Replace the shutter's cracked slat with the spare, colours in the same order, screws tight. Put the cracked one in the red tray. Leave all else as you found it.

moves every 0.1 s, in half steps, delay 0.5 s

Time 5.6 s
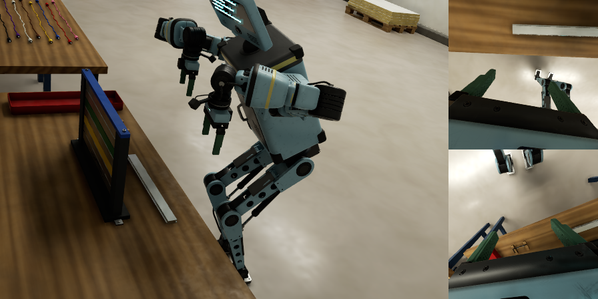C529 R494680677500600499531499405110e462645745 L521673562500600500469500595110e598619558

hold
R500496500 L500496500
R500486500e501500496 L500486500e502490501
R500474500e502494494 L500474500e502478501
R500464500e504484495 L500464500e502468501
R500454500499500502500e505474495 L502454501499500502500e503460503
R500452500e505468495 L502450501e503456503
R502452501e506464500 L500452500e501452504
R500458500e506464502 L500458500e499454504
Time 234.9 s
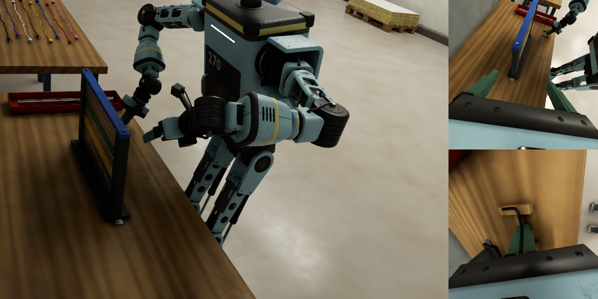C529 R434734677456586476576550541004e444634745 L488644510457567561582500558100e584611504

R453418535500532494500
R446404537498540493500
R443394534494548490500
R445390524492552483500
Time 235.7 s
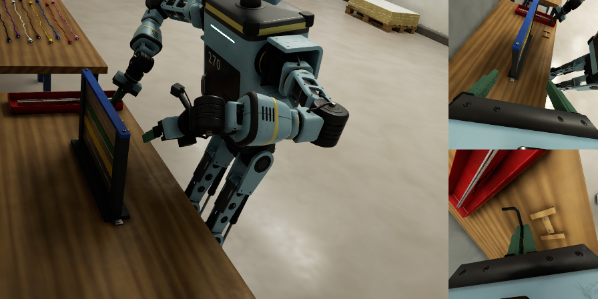C529 R421710685455589489587546516004e450622755 L488644510457567561582500558100e584611504

R475412433468554458500
R480420416465550455500
R484430402461544454500
R486434388457538453500
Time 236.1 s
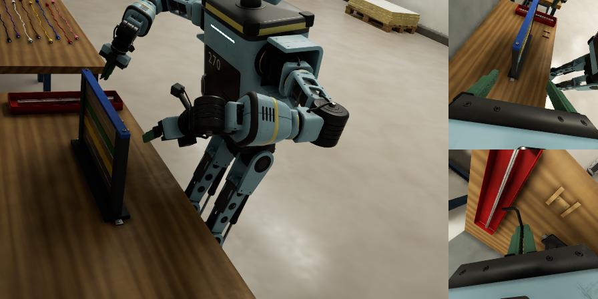C529 R411689687466594497592533479004e453614759 L488644510457567561582500558100e584611504

R485436382453532452500
R484436377449526451500e462504442
R482440377449522453500e467512441
R480446386450516457500e471524442
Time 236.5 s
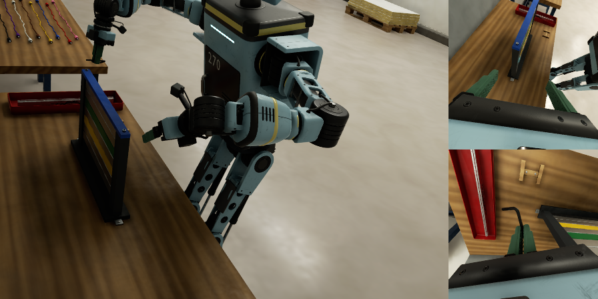C529 R405667671496598481576490435004e445609751 L488644510457567561582500558100e584611504

R479454405453512462500e476530445
R483468433462508471500
R487480457474504482500
R493502479488502492500
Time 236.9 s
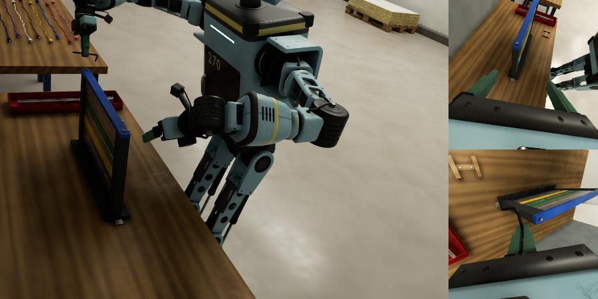C529 R402653645522582447547443432004e435608738 L488644510457567561582500558100e584611504

R500518494497500497500
R502526501
R500526500
hold
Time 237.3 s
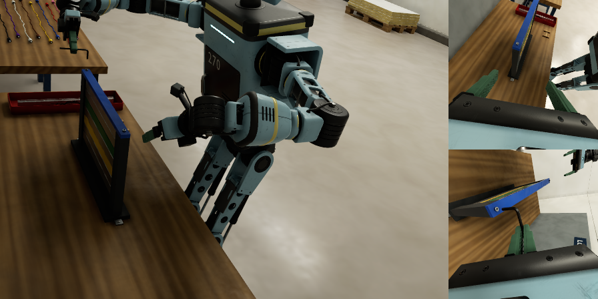C529 R398645627535556425525417450004e430614726 L487644510457567561582500558100e584611504

R500504500
hold
hold
hold
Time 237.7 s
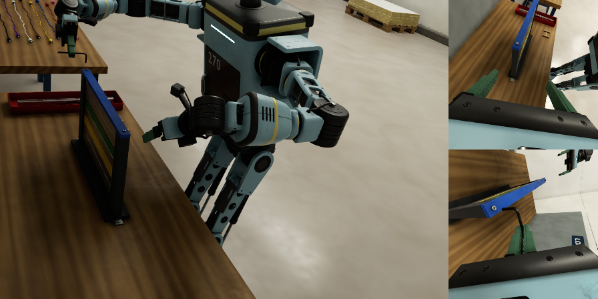C529 R397648624537550422521413454004e430617724 L488644510457567561582500558100e584611504

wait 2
R502506501
R506512502499502502500
R506514502
R503512503
hold
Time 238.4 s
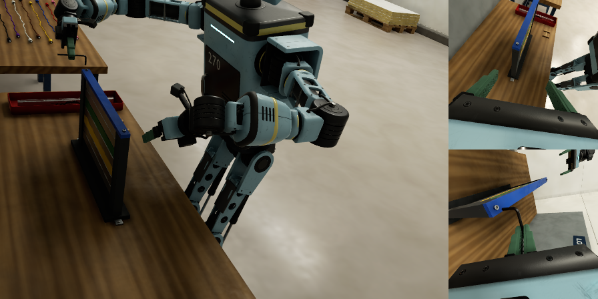C529 R397649624537550422521414454004e430618724 L488644510457567561582500558100e584611504

R502502501
R500504500
R500508500
R500508500
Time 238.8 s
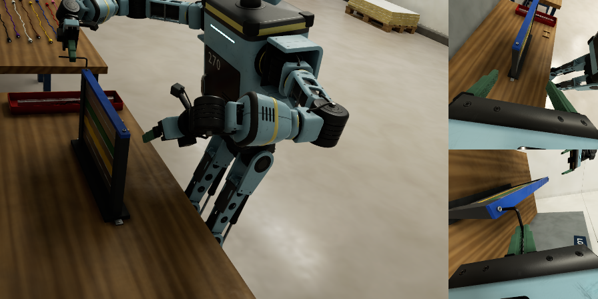C529 R398651624536550421521414454004e430619725 L488644510457567561582500558100e584611504

R500506500
hold
R500502500
hold
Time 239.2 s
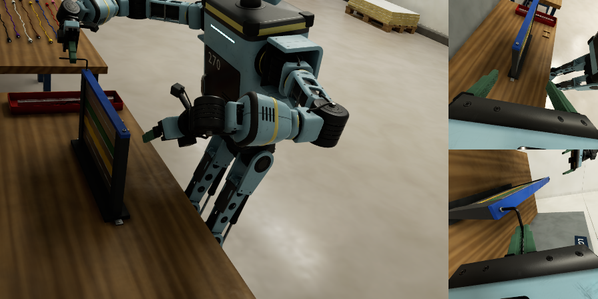C529 R399652625536550421521414454004e430620725 L488644510457567561582500558100e584611504

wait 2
R496502505499516502500
R492500512499530502500
R491500516500534500500
R493500517500534500500e520482547
R493500519500534500500
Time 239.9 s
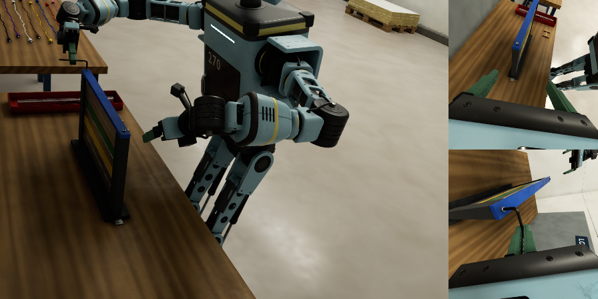C529 R399653625536550421521413454004e430620725 L488644510457567561582500558100e584611504

R494500521501534498500
R496500522502534499500
R496498522502534501500
R498498522500534500500
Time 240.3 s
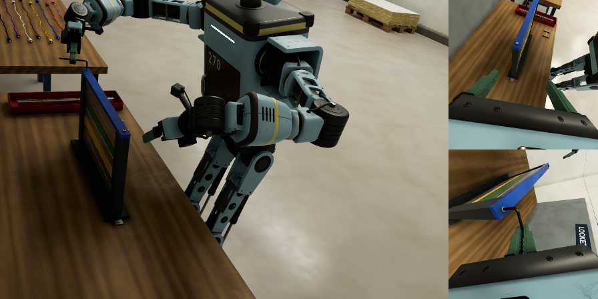C529 R398654626521550416513413452004e433620733 L488644510457567561582500558100e584611504

R500498523501532498500e516462523
R502498521501528498500
R505498518499522498500
R506498516499520498500
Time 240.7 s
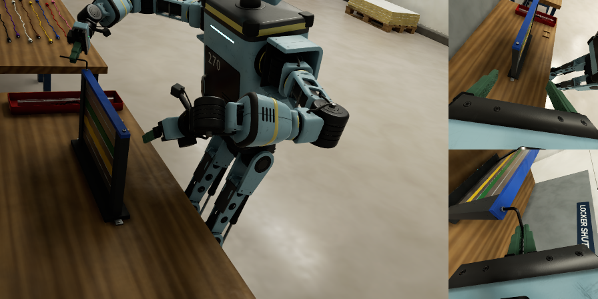C529 R397654629501550413501413450004e438615742 L488644510457566561582500558100e584611504

R506498514501514498500
R506498510501508498500
hold
hold
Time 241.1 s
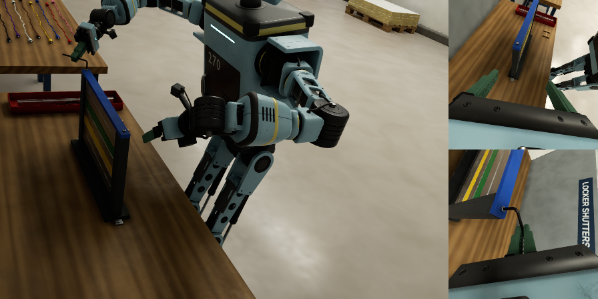C529 R396654632477551417488414451004e441608746 L488644510457566561581500558100e584611504

hold
R502500501500494500500
R499500496500490500500
hold
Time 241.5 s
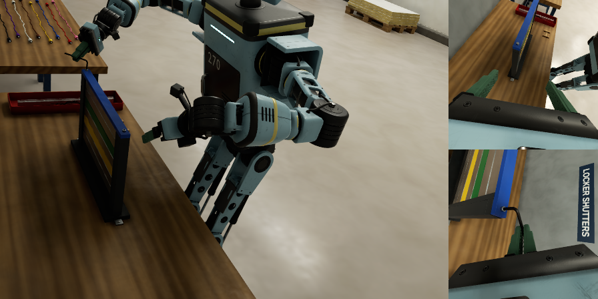C529 R396654634467550420483413453004e442608748 L487644510457567561582500558100e584611504

R501496498
R500486500
R502476501
R506462502e505484505
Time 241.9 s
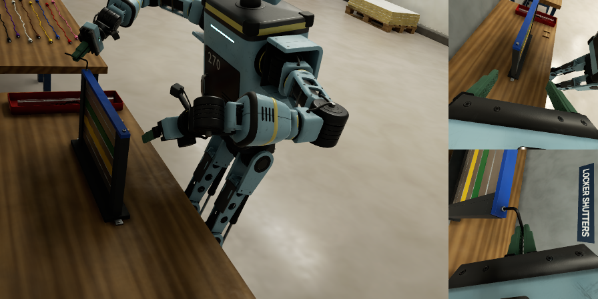C529 R396654633469550419484413453004e442608747 L487644510457567561582500558100e584611504

R509454496500498500500
R518466474500494500500
R528482445500492500500
R537496421500490500500
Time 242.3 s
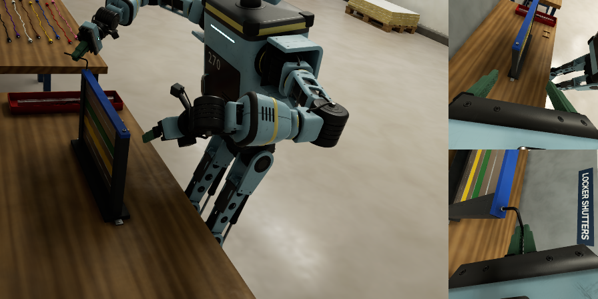C529 R396653633471550419485414452004e441607747 L487644510457567561582500558100e584611504

R545500407500488500500e459490430
R548500401500486500500e459492422
R548500401500486500500e462498419
R548502401498486499500e465504416
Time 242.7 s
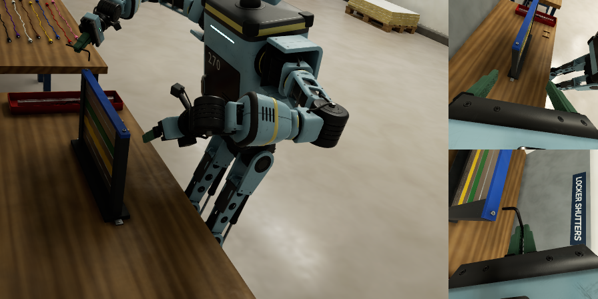C529 R399645631473550418486413452004e441604747 L488644510457567561582500558100e584611504

R546500403498486499500e472504415
R548498401500486500500e477504411
R548498403500488500500e482500410
R548500403500488500500e487500405
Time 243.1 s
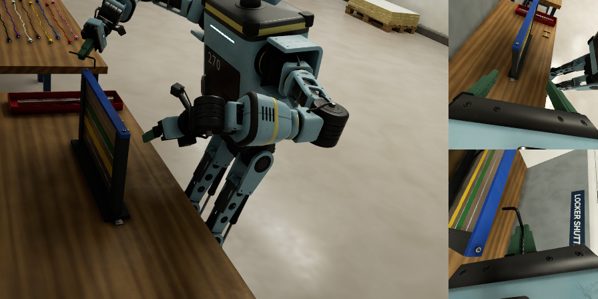C529 R406644615479550416490414451004e433602732 L488644510457567561582500558100e584611504

R546500403500486500500e493500405
R545496405498486501500e502494405
R547502405500488500500
R547498405500488500500
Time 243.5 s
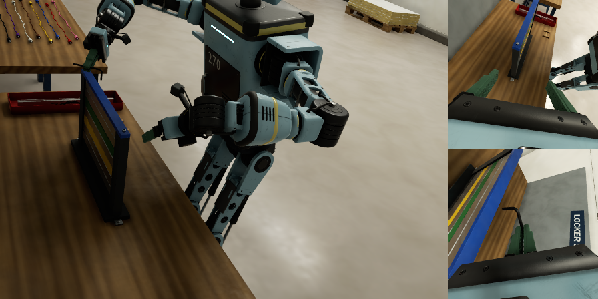C529 R417644593488550414495413450004e427602713 L488644510457567561582500558100e584611504

R547498405500488500500e521492402
R545498405498488499500e527494404
R543498406498488501500e532506407
R538502415499490502500e531524419
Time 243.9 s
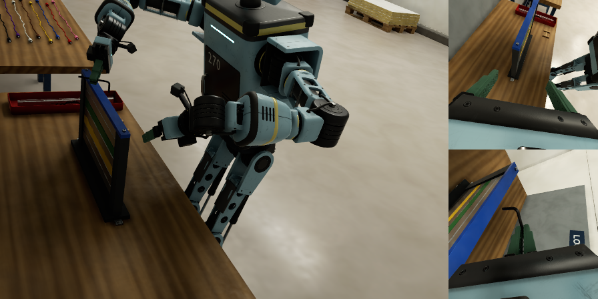C529 R429644569498550414501413450004e425601691 L488644510457567561582500558100e584611504

R532506430500492500500e528532435
R518520457500494500500e518532457
R507524481e510524480
R502520494e504516493
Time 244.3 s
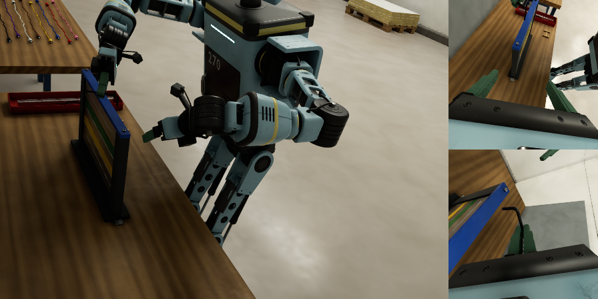C529 R439644547506550414505413450004e430600670 L488644510457567561582500558100e584611504

Re501504498
hold
hold
hold
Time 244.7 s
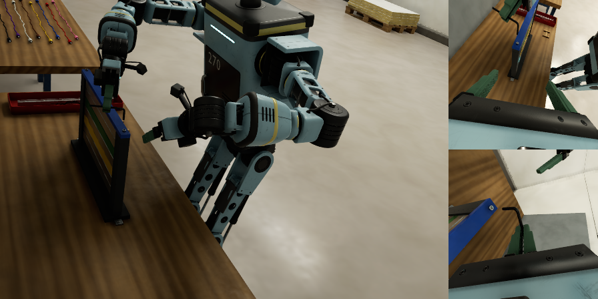C529 R447646532512550414510414451004e436606655 L488644510457567561582500558100e584611504

hold
hold
R501508502
R505514505
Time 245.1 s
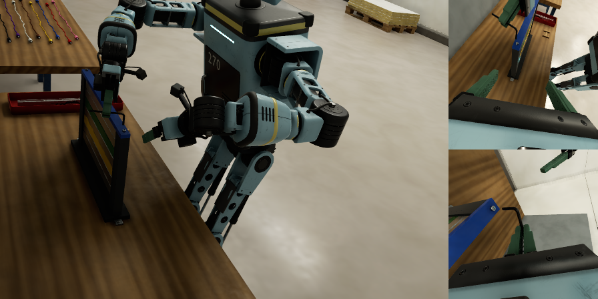C529 R447649531512550414510414451004e436608654 L488644510457567561582500558100e584611504

R504518507500498500500
R502514507
R503510503
R502504501
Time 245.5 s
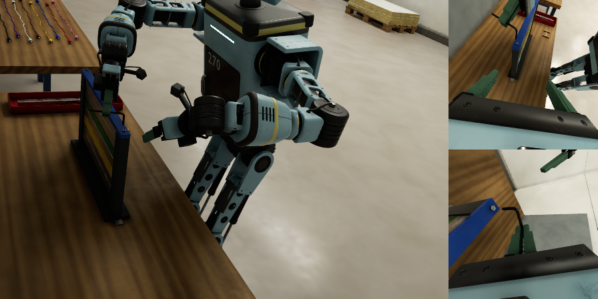C529 R447649531512550414510413451004e436608654 L488644510457567561582500558100e584611504

R502504501
R500506500
R500508500
R500508500
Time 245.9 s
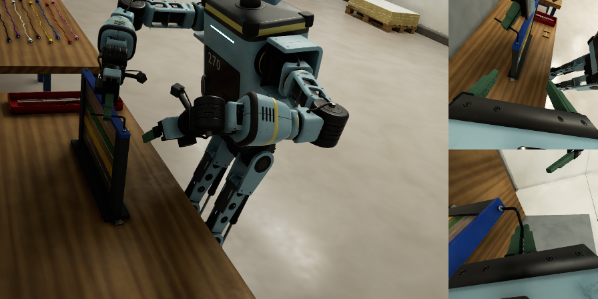C529 R448652533513550414510414451004e436609655 L488644510457567561582500558100e584611504

hold
hold
hold
hold
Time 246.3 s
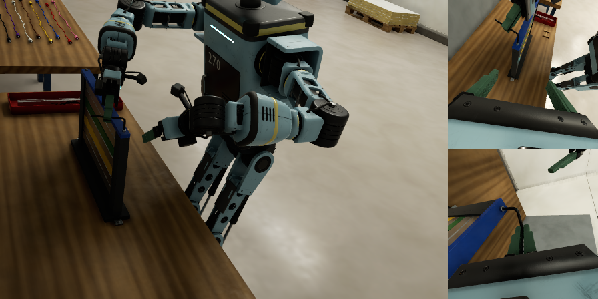C529 R448653533513550415510414451004e436610655 L488644510457567561582500558100e584611504

hold
R499502504500508500500
R500502506500514500500
R504504509502514501500
R503506511502516499500
R502508515502524499500e494546515
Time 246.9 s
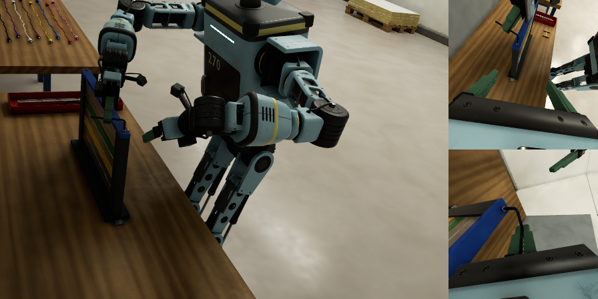C529 R448654533513550414510413451004e436611655 L488644510457567561582500558100e584611504

R503508519502530499500e497548512
R503508519502534499500e501544504
R503510518505534497500e505538495
R505510518505532497500e511542491
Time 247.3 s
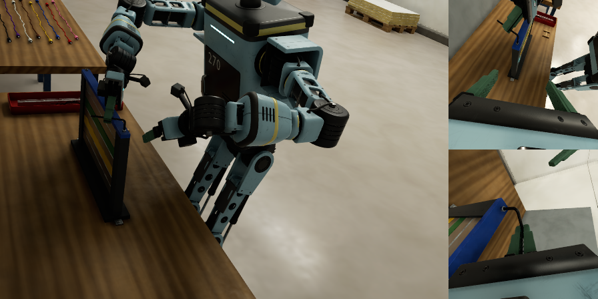C529 R447654534503550413505413451004e436608655 L488644510457567561582500558100e584611504

R505510518504534499500e516548486
R507512519504534499500e522550481
R507512519505534497500e527548478
R509512519505534497500e532546474
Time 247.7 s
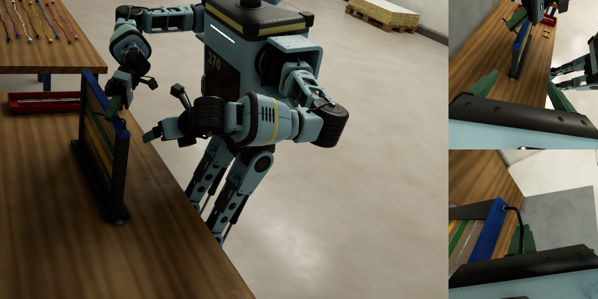C529 R447653537482549414493413452004e435618658 L488645510457567561582500558100e584611504

R510512517505532497500e532542474
R507512512505518497500
hold
hold
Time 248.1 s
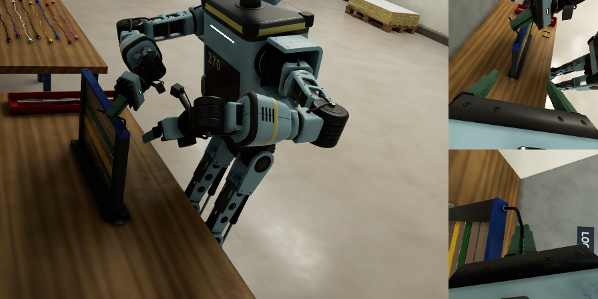C529 R447653540463548421483412455004e438628654 L488645510457567561582500558100e584611504

hold
hold
R502506501501494498500
R499502498500488500500e496514513
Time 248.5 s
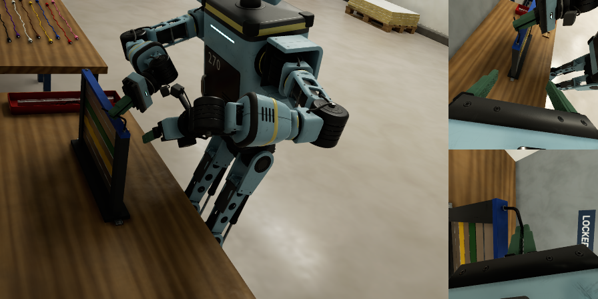C529 R448653542447548430473412460004e444635650 L488645510457567561582500558100e584611504

R499500498500490500500
R500498500
R499490502
R501478504e502504499
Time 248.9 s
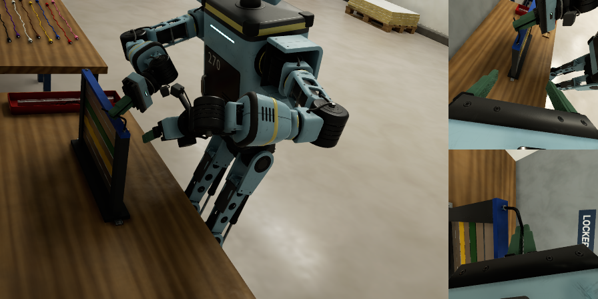C529 R448653542447548430473412460004e444635649 L488644510457567561582500558100e584611504

R504464509504498501500e504508499
R506462514509494505500e502502499
R502476530521486514500
R497498547533478524500
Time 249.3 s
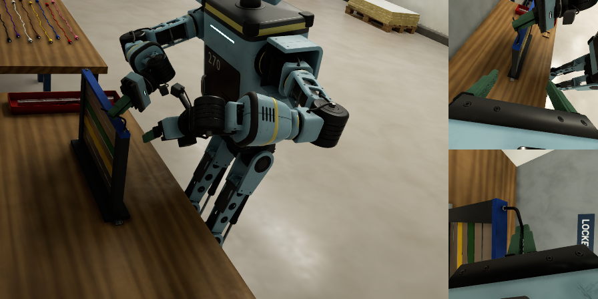C529 R448653541451548427475412459004e444637651 L488644510457567561582500558100e584611504

R493514562543468531500
R493522571549460532500e460452547
R492526573551458533500e461448549
R493526571552456531500e466450547
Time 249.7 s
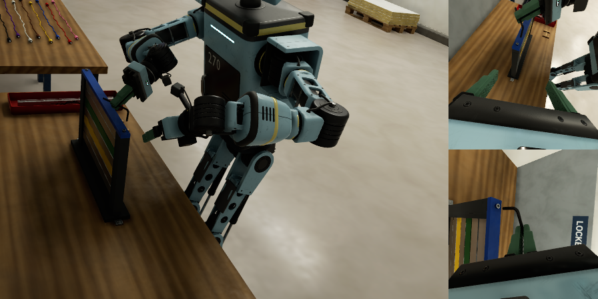C529 R449645544452550428480414454004e444637651 L488644510457567561582500558100e584611504

R492526573550452529500e470454550
R492524575548448528500e475456551
R494524575547446526500e480458550
R494524573545446523500e482460549
